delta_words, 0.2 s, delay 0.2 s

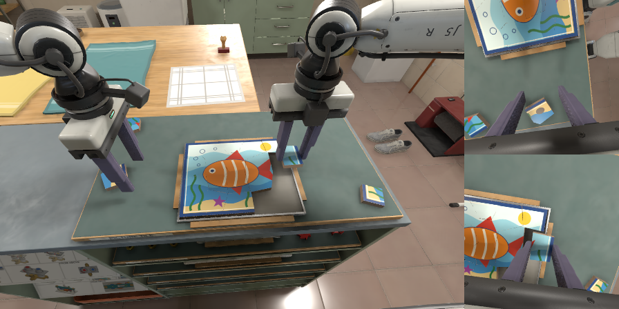R 134 369 310, 0 100 0, 100 0 8, 43. L -212 370 263, 1 100 0, 2 0 -100, 69. Base. Head -5 50. Camera 436, 0 77 64, 100 0 0

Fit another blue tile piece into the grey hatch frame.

R left 17 down 8 near 2 tipaway 0 close 2 L left 56 down 13 away 12 ccw 23 tipleft 1 B500500500 E499499
